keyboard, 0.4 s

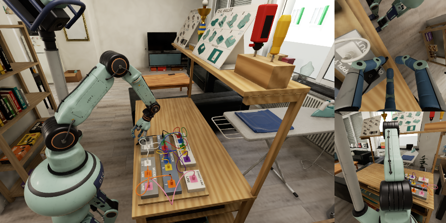R -195 675 825, -43 90 -9, -62 -22 75, 27, tips 0 -22 146, 19 11 146, -19 10 146. Base. Camera 1580, 0 50 87, 100 0 0

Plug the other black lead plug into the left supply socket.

> a3 f1 w3 i1 e1 l7 thumb 0 -1 0
